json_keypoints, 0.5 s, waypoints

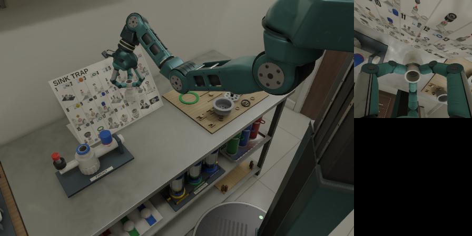R 591 -208 207, -1 0 -100, -62 -78 0, 28, tips 0 -23 136, 19 11 136, -19 11 136. Base. Camera 171 529 783, 21 -70 -68, -96 -27 -2
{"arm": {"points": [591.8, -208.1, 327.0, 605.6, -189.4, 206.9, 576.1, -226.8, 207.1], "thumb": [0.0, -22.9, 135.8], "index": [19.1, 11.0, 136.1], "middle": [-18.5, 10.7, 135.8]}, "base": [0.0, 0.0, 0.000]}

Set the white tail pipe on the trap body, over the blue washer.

{"arm": {"points": [657.7, -38.5, 339.7, 659.7, -21.6, 219.7, 656.7, -55.2, 219.7], "thumb": [0.0, -20.6, 134.7], "index": [14.1, 10.0, 133.1], "middle": [-14.8, 8.1, 133.4]}, "base": [0.0, 0.0, 0.001]}
